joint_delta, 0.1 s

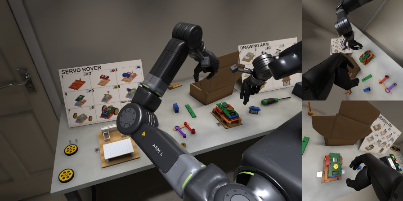R joints 130 70 -111 136 77 -101 111, 371 -315 146, -6 9 -99, 64 -76 -11, 36, tips 15 21 124, 24 73 125, 7 72 125, -10 40 66, -21 39 59. L joints 96 6 -48 89 89 -91 -29, 437 -93 302, 29 -8 -95, 26 97 0, 22, tips 15 -21 124, 16 -72 125, 6 -44 74, -10 -40 66, -22 -39 59. Torso joints 225. Base. Camera -22 424 667, 70 -42 -57, -54 -84 -4

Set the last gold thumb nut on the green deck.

R495495523527506553390500t500500500i500500500m500500500r500500500l500500500 L499501500499500500498501t500500500i500501500m500500500r500500500l500500500 B500500500
